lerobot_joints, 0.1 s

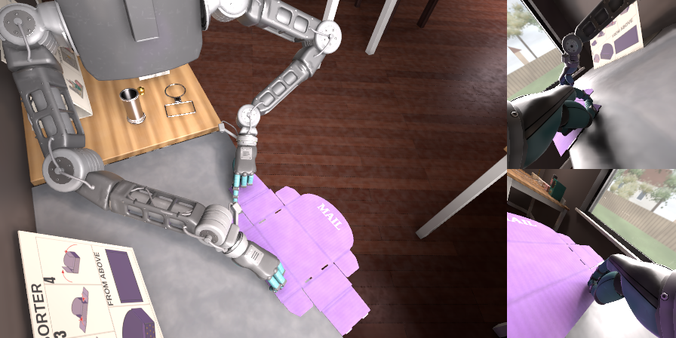R joints 54 6 -66 62 33 -38 22, 674 93 771, 21 15 -97, 79 56 25, 0, tips 21 65 111, 21 73 126, 2 78 126, -12 73 121. L joints 37 67 -89 132 -25 -44 87, 391 143 745, 34 -17 -93, -84 40 -37, 0, tips 32 -78 94, 29 -108 122, 5 -40 64, -10 -38 59. Torso joints 276. Base. Camera 863 -109 1607, -49 31 -81, 44 90 7
{"right_j1.pos": 53.8, "right_j2.pos": 6.1, "right_j3.pos": -66.1, "right_j4.pos": 61.7, "right_j5.pos": 32.9, "right_j6.pos": -38.0, "right_j7.pos": 21.9, "right_grip.pos": 0, "right_thumb_x.pos": 20.8, "right_thumb_y.pos": 64.6, "right_thumb_z.pos": 111.5, "right_index_x.pos": 20.9, "right_index_y.pos": 72.9, "right_index_z.pos": 125.6, "right_middle_x.pos": 2.1, "right_middle_y.pos": 78.2, "right_middle_z.pos": 126.5, "right_ring_x.pos": -12.5, "right_ring_y.pos": 73.0, "right_ring_z.pos": 121.4, "left_j1.pos": 36.8, "left_j2.pos": 67.1, "left_j3.pos": -88.9, "left_j4.pos": 131.8, "left_j5.pos": -24.6, "left_j6.pos": -44.3, "left_j7.pos": 87.1, "left_grip.pos": 0, "left_thumb_x.pos": 32.4, "left_thumb_y.pos": -78.3, "left_thumb_z.pos": 94.1, "left_index_x.pos": 28.8, "left_index_y.pos": -108.4, "left_index_z.pos": 121.8, "left_middle_x.pos": 5.4, "left_middle_y.pos": -40.5, "left_middle_z.pos": 64.0, "left_ring_x.pos": -9.9, "left_ring_y.pos": -37.7, "left_ring_z.pos": 58.6, "t1.pos": 275.7, "forward.pos": 0.0, "left.pos": 0.0, "turn_left.pos": 0.0}

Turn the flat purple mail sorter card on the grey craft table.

{"right_j1.pos": 52.8, "right_j2.pos": 7.3, "right_j3.pos": -65.8, "right_j4.pos": 63.1, "right_j5.pos": 31.1, "right_j6.pos": -39.0, "right_j7.pos": 23.8, "right_grip.pos": 0, "right_thumb_x.pos": 20.8, "right_thumb_y.pos": 64.4, "right_thumb_z.pos": 111.4, "right_index_x.pos": 20.9, "right_index_y.pos": 72.5, "right_index_z.pos": 125.5, "right_middle_x.pos": 1.9, "right_middle_y.pos": 72.7, "right_middle_z.pos": 126.1, "right_ring_x.pos": -12.5, "right_ring_y.pos": 73.7, "right_ring_z.pos": 121.8, "left_j1.pos": 36.8, "left_j2.pos": 67.0, "left_j3.pos": -89.0, "left_j4.pos": 131.9, "left_j5.pos": -24.1, "left_j6.pos": -44.7, "left_j7.pos": 86.8, "left_grip.pos": 0, "left_thumb_x.pos": 32.6, "left_thumb_y.pos": -77.9, "left_thumb_z.pos": 94.7, "left_index_x.pos": 27.2, "left_index_y.pos": -103.7, "left_index_z.pos": 123.5, "left_middle_x.pos": 5.4, "left_middle_y.pos": -39.9, "left_middle_z.pos": 64.5, "left_ring_x.pos": -9.7, "left_ring_y.pos": -38.0, "left_ring_z.pos": 59.0, "t1.pos": 275.3, "forward.pos": 0.0, "left.pos": 0.0, "turn_left.pos": 0.0}
